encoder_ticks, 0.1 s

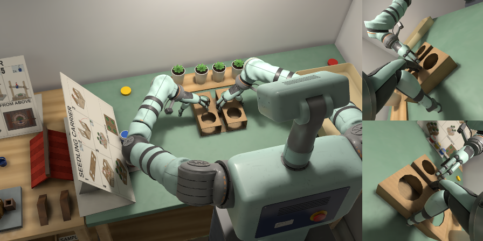R joints 62 27 -55 69 103 -79 -25, 522 -45 39, 0 -15 -99, 2 99 -15, 78, tips 12 -2 105, 17 89 103, 4 88 104. L joints 52 37 -43 71 119 -80 -43, 523 111 56, 0 -11 -99, 2 99 -11, 81, tips 13 14 102, 18 -92 103, 3 -93 103. Torso joints 269. Base. Camera -426 414 1363, 57 -15 -81, -24 -97 1
2749,2361,1425,2829,3222,1146,1769,78,12,-2,105,17,89,103,4,88,104,2645,2466,1555,2860,3398,1134,1557,81,13,14,102,18,-92,103,3,-93,103,269,0,0,2048

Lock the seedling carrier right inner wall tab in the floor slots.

2748,2360,1424,2823,3221,1146,1763,63,14,29,105,17,70,107,4,81,105,2650,2462,1546,2853,3387,1132,1565,81,13,14,101,18,-92,103,3,-89,106,269,0,0,2048
